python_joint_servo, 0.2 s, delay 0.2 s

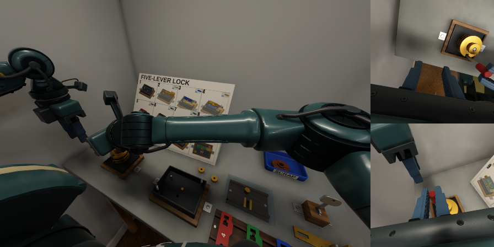R joints 100 -21 -91 89 -128 34 -125, 270 375 156, 12 88 -45, 99 -14 0, 12. L joints 73 110 -52 121 -73 106 -164, 246 467 141, 0 0 -100, 2 -100 0, 40. Torso joints 309. Base. Head 24 34. Camera 110 36 395, 75 34 -57, 41 -91 0
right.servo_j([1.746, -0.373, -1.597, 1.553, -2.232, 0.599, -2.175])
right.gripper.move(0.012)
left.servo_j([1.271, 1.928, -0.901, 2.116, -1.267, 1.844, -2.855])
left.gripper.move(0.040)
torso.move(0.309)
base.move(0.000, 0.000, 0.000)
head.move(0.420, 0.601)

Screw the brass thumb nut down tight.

right.servo_j([1.664, -0.380, -1.650, 1.554, -2.345, 0.589, -2.130])
right.gripper.move(0.000)
